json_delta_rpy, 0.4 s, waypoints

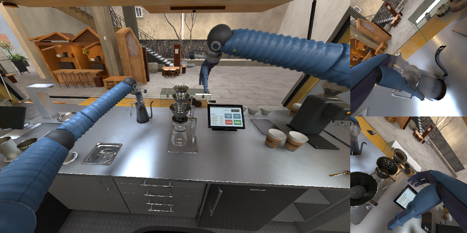R 713 -114 405, 0 0 -100, 100 0 0, 116, tips 15 -27 139, 23 111 142, 6 111 142, -11 111 137. L 953 347 158, 0 0 -100, -99 -11 0, 74, tips 15 2 145, 23 -86 142, 6 -86 142, -10 -79 138. Camera 91 6 608, 84 4 -54, 5 -100 0

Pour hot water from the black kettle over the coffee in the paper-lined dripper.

{"right": {"position": {"x": -0.5, "y": -0.7, "z": -0.3}, "rotation": {"roll": 0.1, "pitch": -0.1, "yaw": 0.0}}, "left": {"position": {"x": 2.0, "y": 0.0, "z": 2.0}, "rotation": {"roll": 0.2, "pitch": 0.3, "yaw": 23.7}, "grip": 0.50, "thumb": {"thumb_x": 2.0, "thumb_y": -26.6, "thumb_z": 2.4}, "index": {"index_x": -2.0, "index_y": 23.6, "index_z": -4.2}, "middle": {"middle_x": 0.1, "middle_y": 13.9, "middle_z": -3.1}, "ring": {"ring_x": 0.0, "ring_y": 0.9, "ring_z": 0.0}}}
